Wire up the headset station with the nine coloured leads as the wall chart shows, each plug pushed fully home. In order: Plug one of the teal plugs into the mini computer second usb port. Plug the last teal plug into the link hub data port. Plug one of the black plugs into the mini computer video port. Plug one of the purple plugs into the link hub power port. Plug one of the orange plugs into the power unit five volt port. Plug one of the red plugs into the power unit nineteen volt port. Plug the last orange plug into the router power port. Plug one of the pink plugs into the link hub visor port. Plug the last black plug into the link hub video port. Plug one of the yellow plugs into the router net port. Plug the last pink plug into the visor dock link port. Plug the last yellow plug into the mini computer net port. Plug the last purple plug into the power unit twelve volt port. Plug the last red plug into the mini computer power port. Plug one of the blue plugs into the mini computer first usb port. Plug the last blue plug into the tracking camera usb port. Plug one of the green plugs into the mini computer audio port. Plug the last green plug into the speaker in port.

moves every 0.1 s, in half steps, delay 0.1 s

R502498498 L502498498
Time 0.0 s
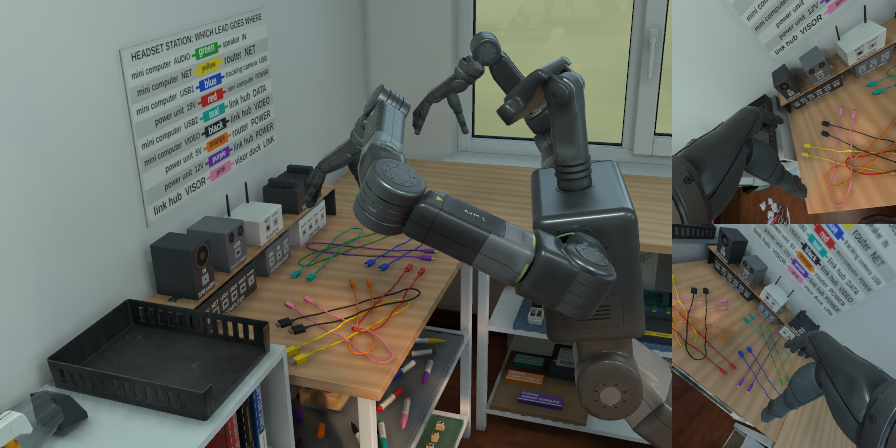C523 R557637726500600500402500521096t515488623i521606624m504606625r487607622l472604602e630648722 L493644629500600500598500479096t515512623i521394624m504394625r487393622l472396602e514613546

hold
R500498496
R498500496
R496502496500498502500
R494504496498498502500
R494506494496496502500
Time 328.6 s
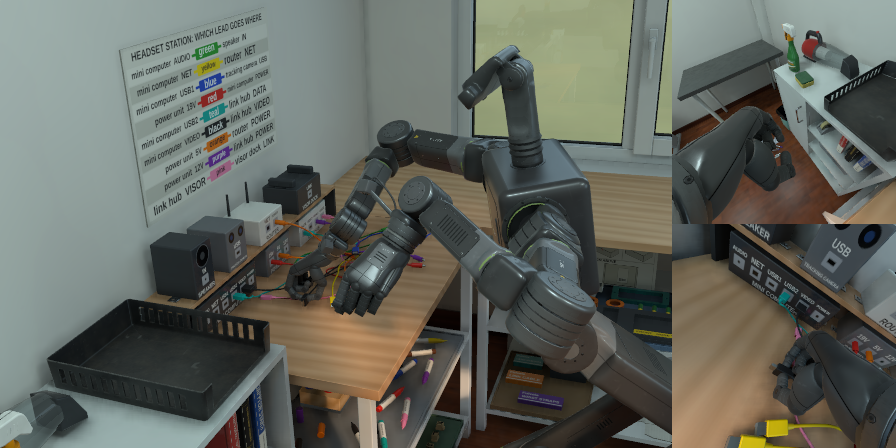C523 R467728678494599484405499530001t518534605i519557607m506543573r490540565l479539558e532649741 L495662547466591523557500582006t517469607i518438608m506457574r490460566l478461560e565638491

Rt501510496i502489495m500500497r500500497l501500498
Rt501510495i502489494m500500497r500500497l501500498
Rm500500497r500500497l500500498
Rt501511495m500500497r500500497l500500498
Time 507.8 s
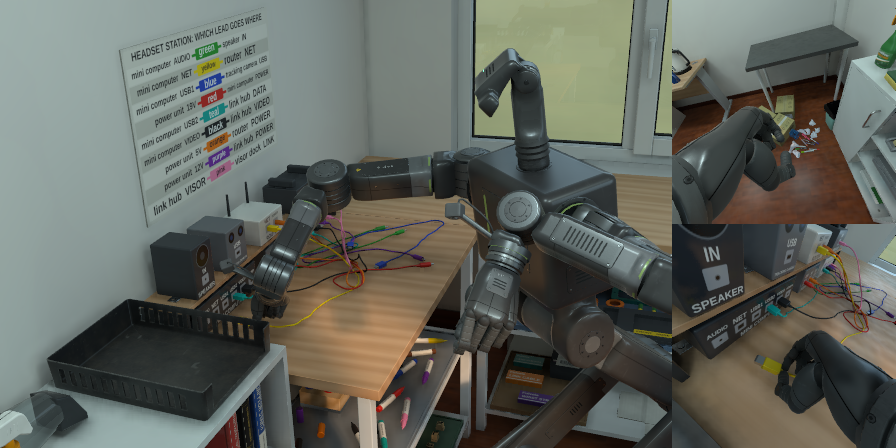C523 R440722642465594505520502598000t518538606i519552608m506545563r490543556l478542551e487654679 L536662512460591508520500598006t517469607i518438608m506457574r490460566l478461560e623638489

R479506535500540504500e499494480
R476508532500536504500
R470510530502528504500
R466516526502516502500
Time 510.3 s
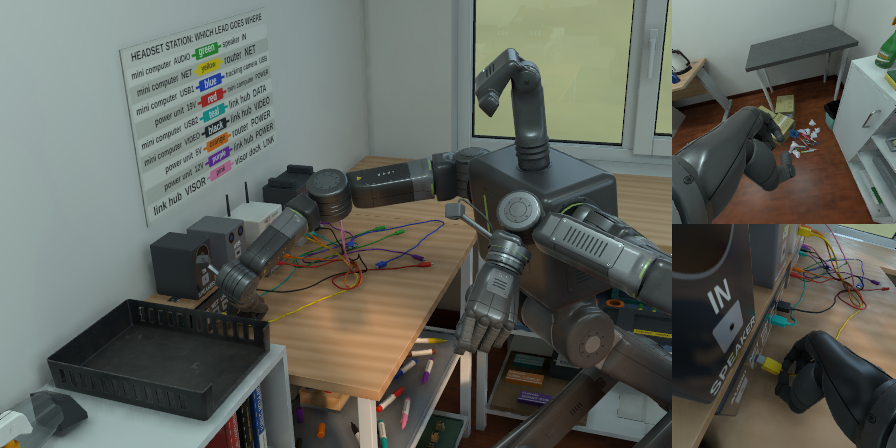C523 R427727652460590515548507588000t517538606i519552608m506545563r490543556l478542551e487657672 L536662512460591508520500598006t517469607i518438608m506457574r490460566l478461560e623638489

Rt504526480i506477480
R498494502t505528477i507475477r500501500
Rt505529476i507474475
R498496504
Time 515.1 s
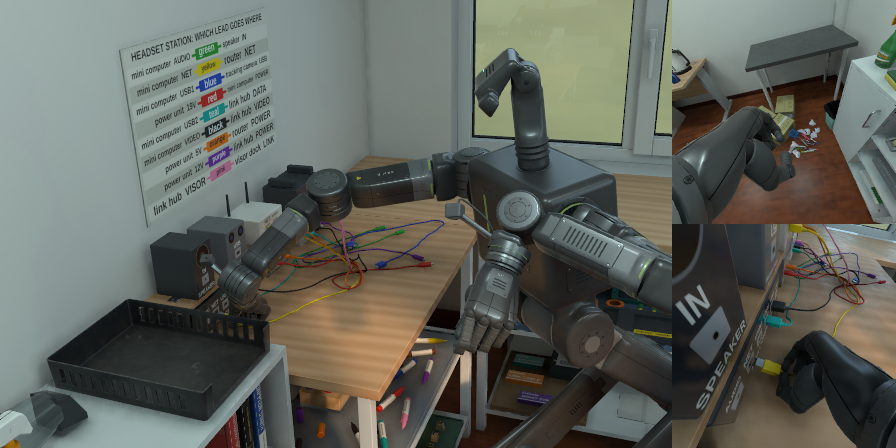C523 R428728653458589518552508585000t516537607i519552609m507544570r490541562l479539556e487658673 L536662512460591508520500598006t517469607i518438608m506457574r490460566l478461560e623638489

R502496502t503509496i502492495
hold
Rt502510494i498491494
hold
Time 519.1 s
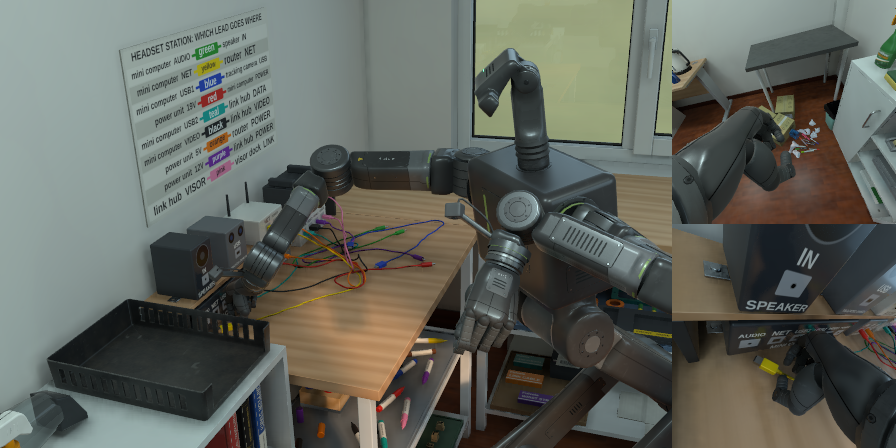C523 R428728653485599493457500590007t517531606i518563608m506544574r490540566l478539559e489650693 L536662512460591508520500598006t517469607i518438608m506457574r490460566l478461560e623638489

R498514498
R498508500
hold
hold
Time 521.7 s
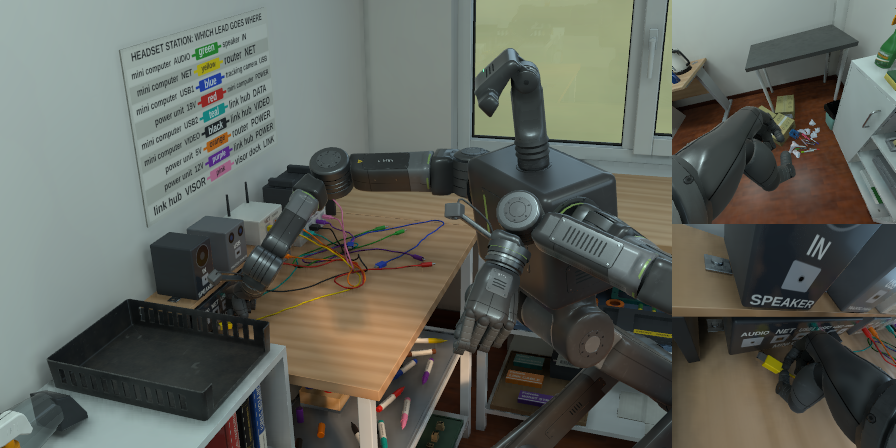C523 R428728653484599493458500591000t517540606i519554608m506544564r490541557l478541552e489650692 L536662512460591508520500598006t517469607i518438608m506457574r490460566l478461560e623638489

R510494497497530510500r500501499l500501499
R510494497497534512500
R510494497497536512500
R510494497499538512500
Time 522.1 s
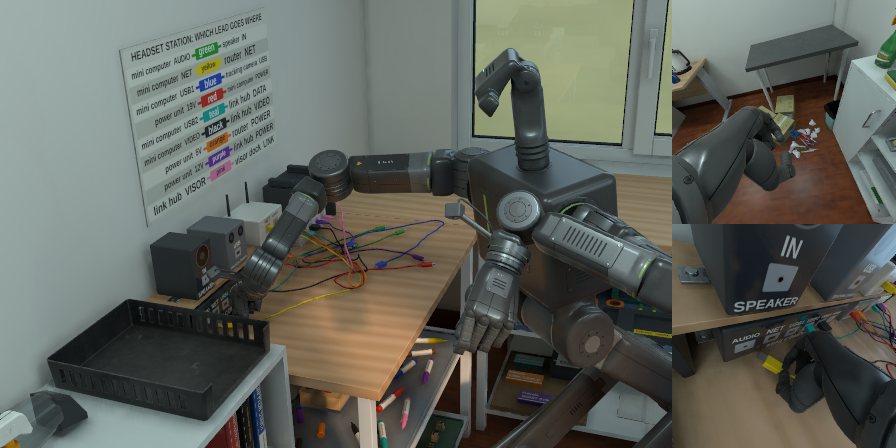C523 R429727652476597495479500598000t517540606i519554608m506545563r490542556l478542551e488652688 L536662512460591508520500598006t517469607i518438608m506457574r490460566l478461560e623638489

R512496497499538512500
R510496497501536512500
R508494497501536512500
R502496498503538512500
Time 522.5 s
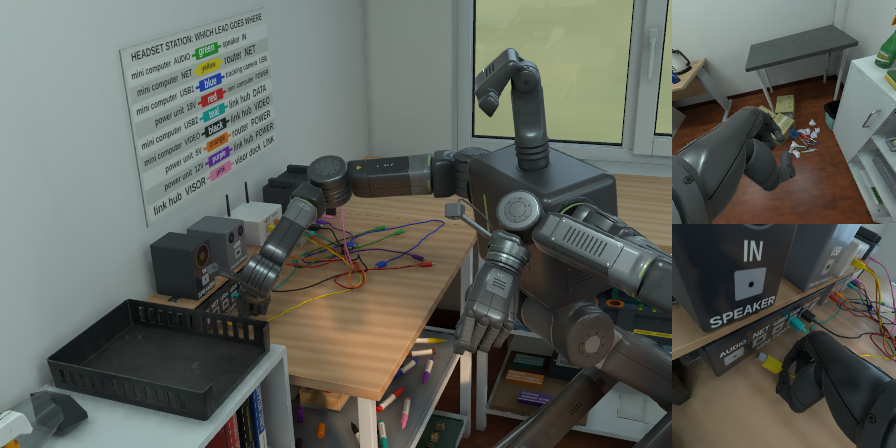C523 R431727651468595503505499600000t517540606i519554608m506545563r490542556l478542551e487654682 L536662512460591508520500598006t517469607i518438608m506457574r490460566l478461560e623638489

R498500500503538512500
R494502502503534510500
R494500504503528510500
R494500504503522508500
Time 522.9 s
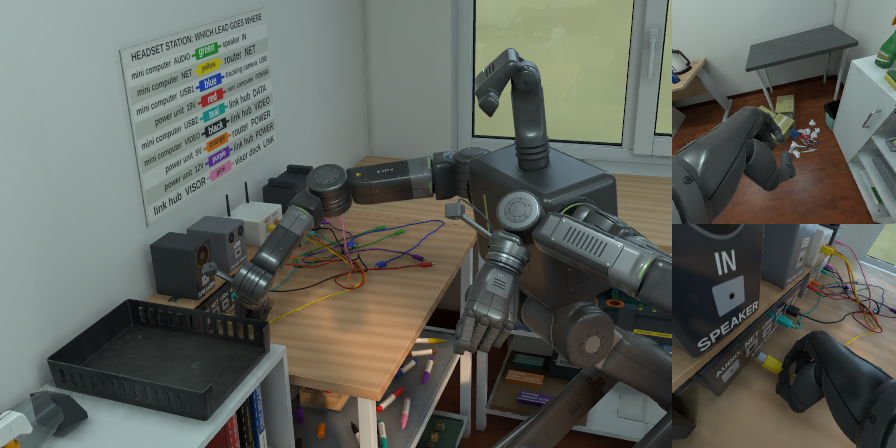C523 R430727651462592513529498596000t517540606i519554608m506545563r490542556l478542551e487657675 L536662512460591508519500598006t517469607i518438608m506457574r490460566l478461560e623638489

R496502504502516506500
R496500502
R498498502500504500500
hold
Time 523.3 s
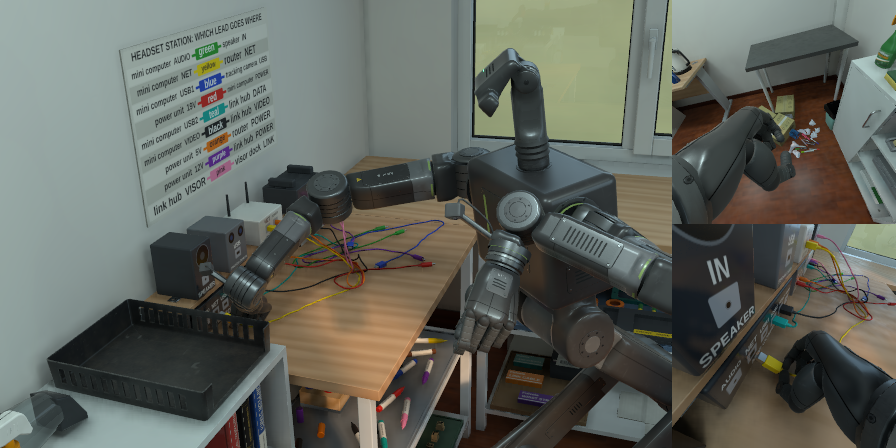C523 R429727652461590518538498592000t517540606i519554608m506545563r490542556l478542551e487658672 L536662512460591508520500598006t517469607i518438608m506457574r490460566l478461560e623638489

R502498502
hold
hold
hold
R498496504502496502500
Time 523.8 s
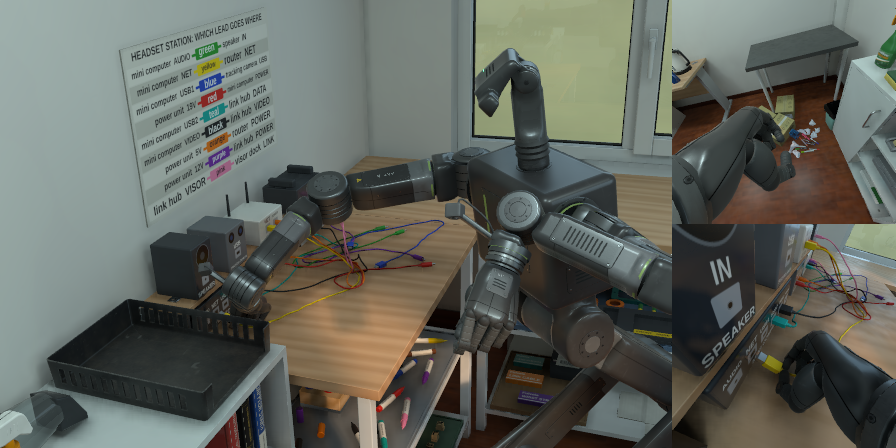C523 R429727652461590518539498592000t517540606i519554608m506545563r490542556l478542551e487658672 L536662512460591508520500598006t517469607i518438608m506457574r490460566l478461560e623638489

R496496506504492502500
R496496506
R496496504
R496498504
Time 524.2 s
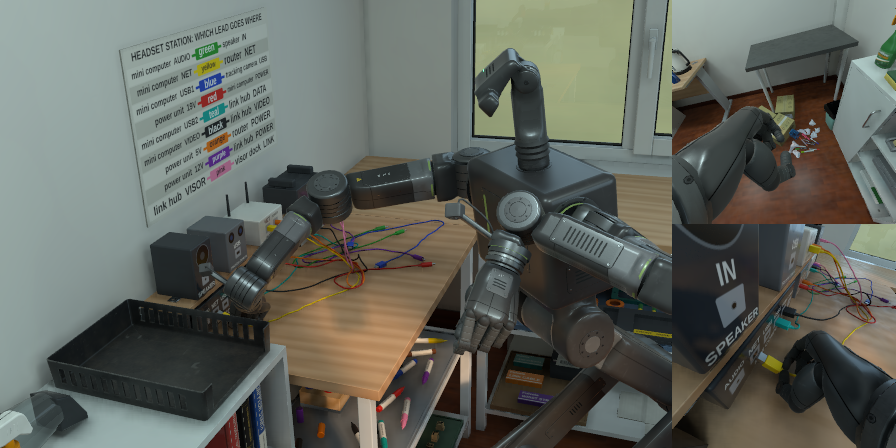C523 R428727653460590518535497593000t517540606i519554608m506545563r490542556l478542551e487658672 L536662512460591508520500598006t517469607i518438608m506457574r490460566l478461560e623638489

hold
R500500504
R500500504
hold
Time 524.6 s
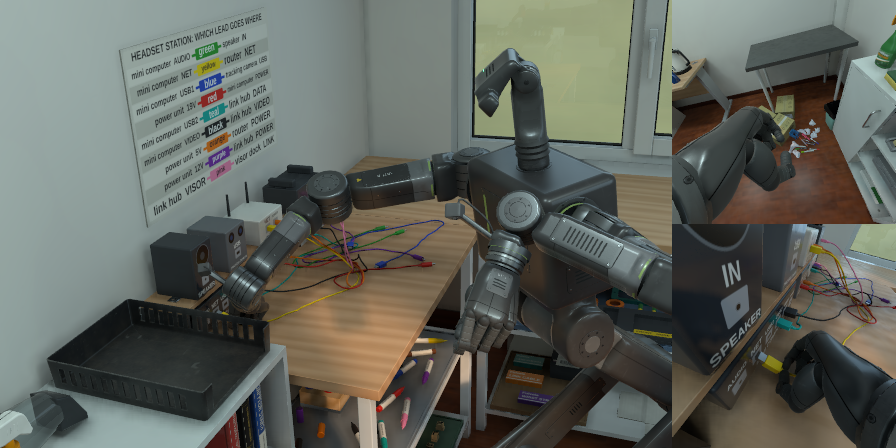C523 R427727653460590518535497593000t517540606i519554608m506545563r490542556l478542551e487658672 L536662512460591508520500598006t517469607i518438608m506457574r490460566l478461560e623638489

R500500504
hold
R500498502
hold
R500496500
hold
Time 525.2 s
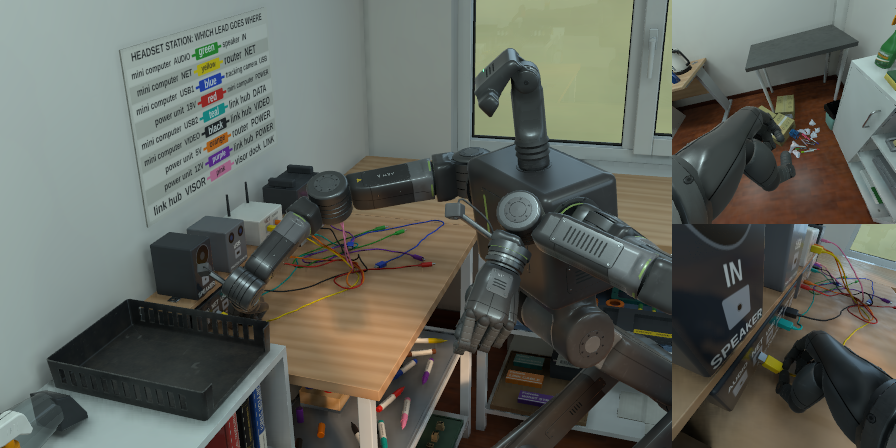C523 R427727653460590518536497593000t517540606i519554608m506545563r490542556l478542551e487658672 L536662512460591508520500598006t517469607i518438608m506457574r490460566l478461560e623638489

hold
R500498502
hold
hold
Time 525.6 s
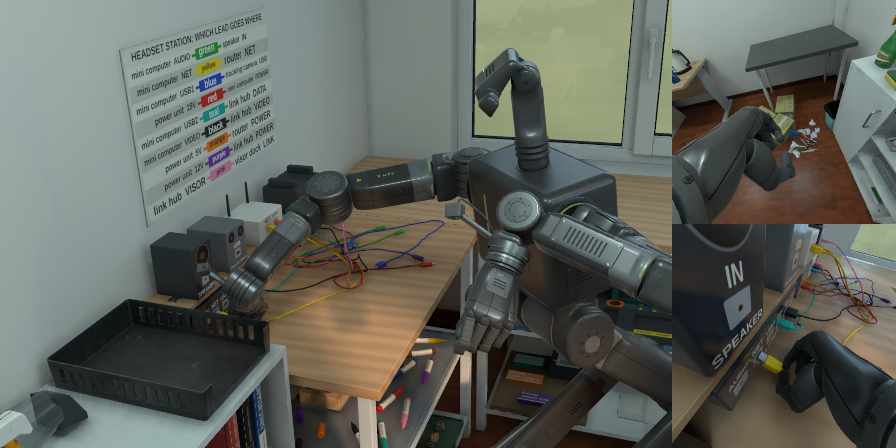C523 R427727653460590518536497593000t517540606i519554608m506545563r490542556l478542551e487658672 L536662512460591508520500598006t517469607i518438608m506457574r490460566l478461560e623638489

hold
R500498502
R498498504
R498496504
R498492504
R498486502502502502500
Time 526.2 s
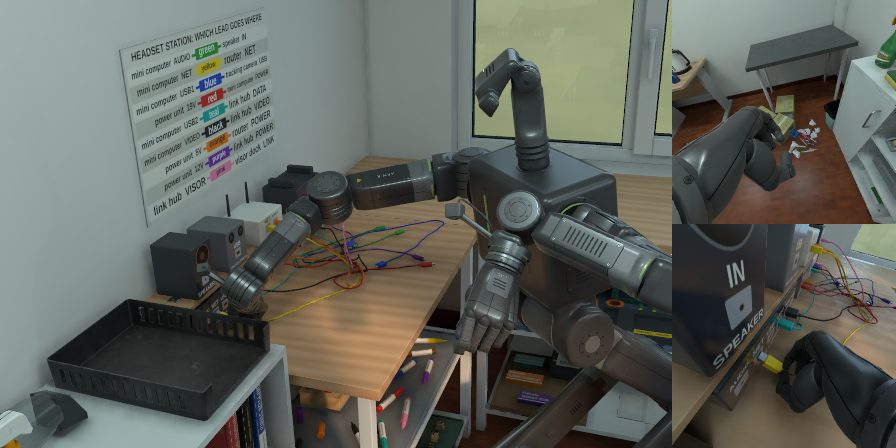C523 R427727653460590518535497593000t517540606i519554608m506545563r490542556l478542551e487658672 L536662512460591508520500598006t517469607i518438608m506457574r490460566l478461560e623638489

R496482502
R496480502502504502500
R496478504
R494476504502506504500
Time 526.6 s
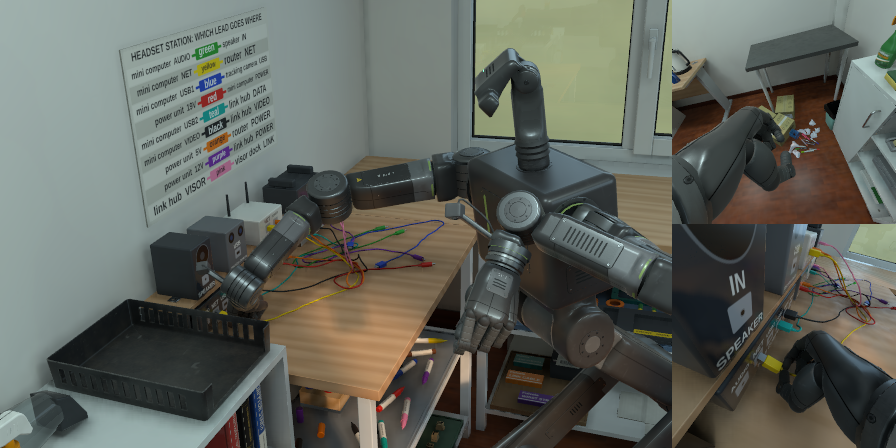C523 R427725653460589520537496593000t517540606i519554608m506545563r490542556l478542551e487658671 L536662512460591508520500598006t517469607i518438608m506457574r490460566l478461560e623638489

R494478504502506504500i508471474r499501499
R494482506
R494486506502502504500
hold
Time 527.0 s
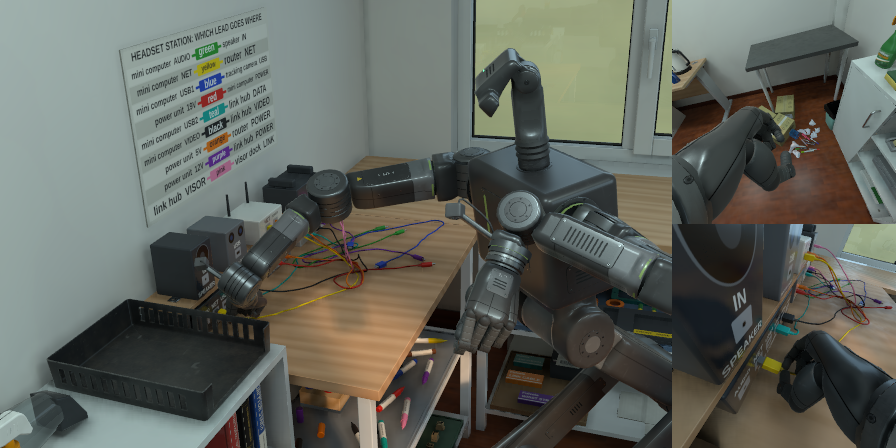C523 R426723653459589522539496592000t516541606i519555609m506545563r490543556l478542551e487657670 L536662512460591508520500598006t517469607i518438608m506457574r490460566l478461560e623638489

hold
hold
hold
hold
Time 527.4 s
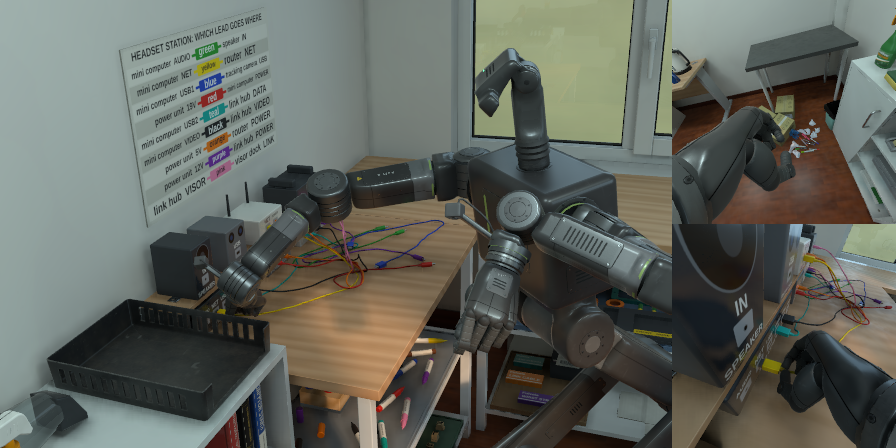C523 R426722653459588522540496592000t516541606i518555609m506545563r489543556l478542551e487656670 L536662512460591508520500598006t517469607i518438608m506457574r490460566l478461560e623638489

hold
hold
hold
hold
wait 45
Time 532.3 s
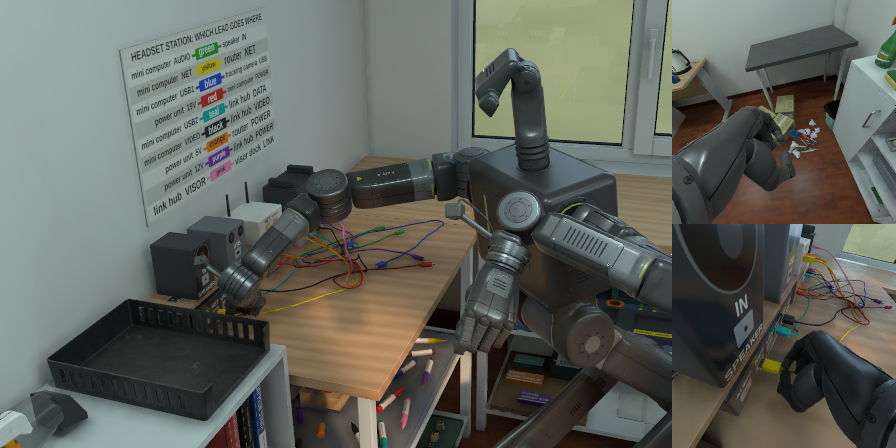C523 R426722653459588522540496592000t516541606i518555609m506545563r489543556l478542551e487656670 L536662512460591508520500598006t517469607i518438608m506457574r490460566l478461560e623638489

R492494503504504506500
R488494505505506510500
R483494507507506513500
R481494511505504512500
R477494514
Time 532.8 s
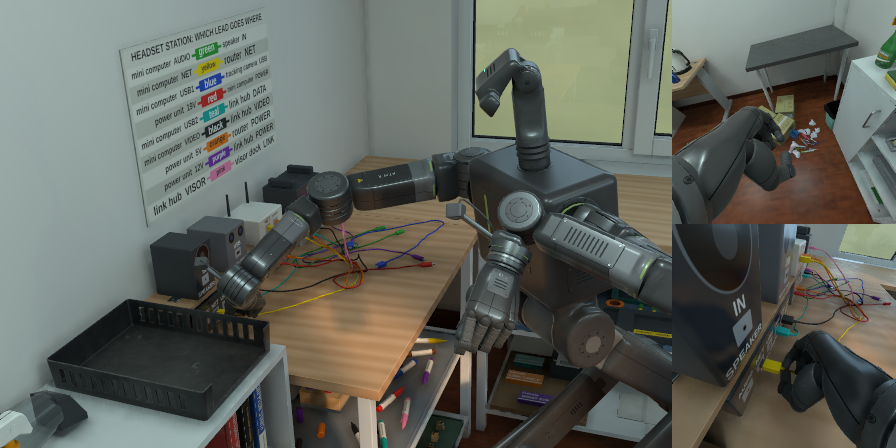C523 R425722653455586526543495590000t515542606i518556609m506545563r489543556l478542551e487658667 L536662512460591508519500598006t517469607i518438608m506457574r490460566l478461560e622638489

R475494516502500506500
hold
R481492513
hold
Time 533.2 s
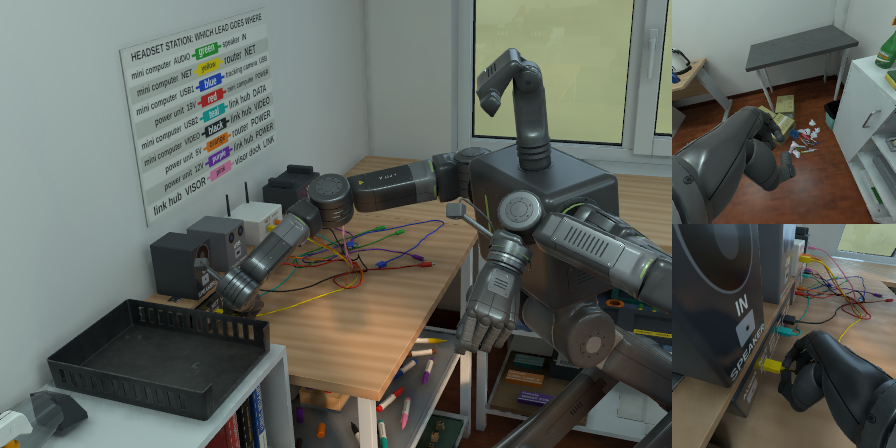C523 R424722653454584527543495590000t515542606i518557609m506545563r489543556l478542551e487658667 L536662512460591508519500598006t517469607i518438608m506457574r490460566l478461560e622638489

hold
hold
R493494508500500502500
R502498502t508525478i508470476
R504498500500500500500t506519486i506476482m500500502r500499502l500499501
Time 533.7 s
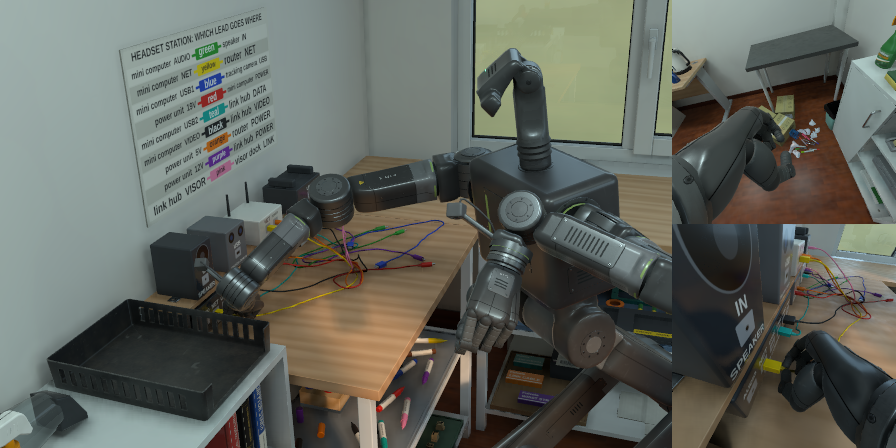C523 R424722653453584527543495590000t515542606i518557609m506545563r489543556l478542551e487658667 L536662512460591508520500598006t517469607i518438608m506457574r490460566l478461560e622638489

Rt504504495i502491493m500499507r500499504l501498505
Rt503492501i500504498m500499507r501498508
Rt502489502i499507499r500499505
Rt502489503i499508500m500500502
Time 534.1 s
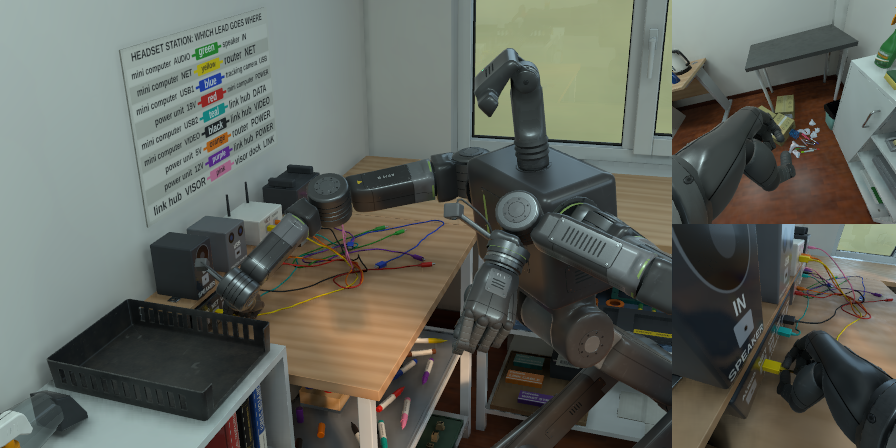C523 R424723653454584527544495590000t517540605i519556607m506543568r490541560l478540555e487658667 L536662512460591508520500598006t517469607i518438608m506457574r490460566l478461560e622638489

Rt500493501i499505501m500500502r500500502l500500502
Rt500499499i500501500m500500502
Ri500499500m500500502r500500502
R506490500t500502499m500500502r500500502l500500502
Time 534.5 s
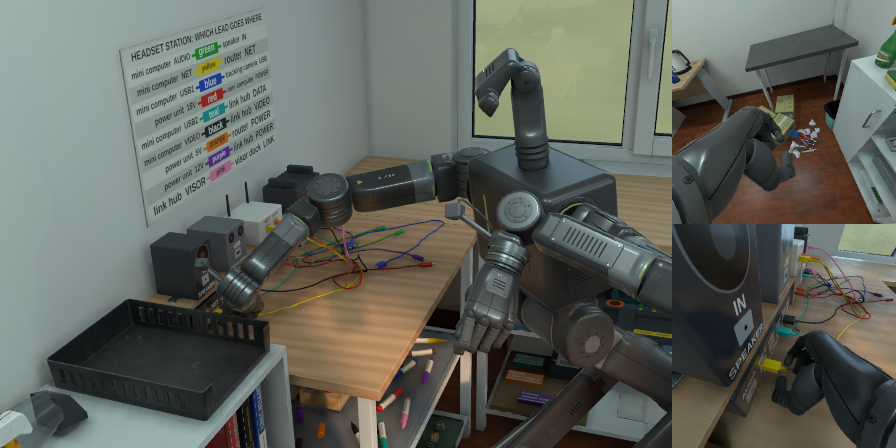C523 R424722653453584527543495590008t518530607i518564608m506543572r490541564l478540557e487658667 L536662512460591508520500598006t517469607i518438608m506457574r490460566l478461560e623638489

R510480499m500500502
R518468495i500499500m500500502
R529460490498498500500l501499501e497464520
R547456485498496498500e496450524
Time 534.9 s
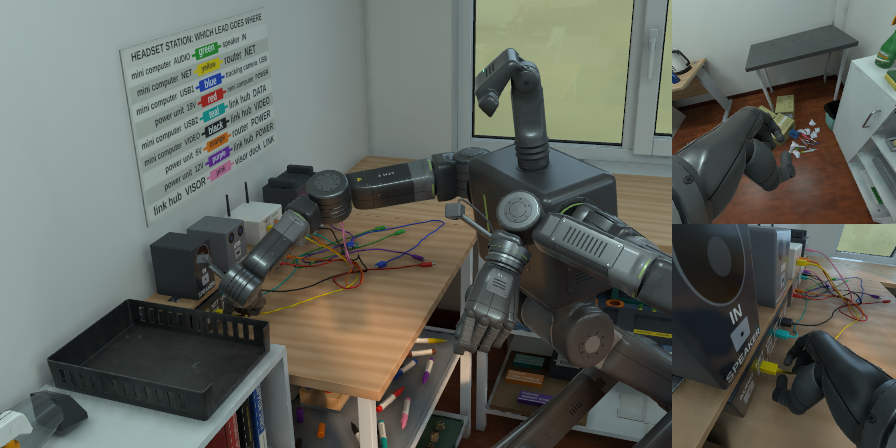C523 R427718652453584527543495590006t518532606i518563608m506543574r490541566l478540559e487654670 L536662512460591508520500598006t517469607i518438608m506457574r490460566l478461560e623638489

R563460483496494494500t500499500e498438522
R584460482495488490500e502424528
R598460483491482483500e507422539
R607462484492476479500e511428541
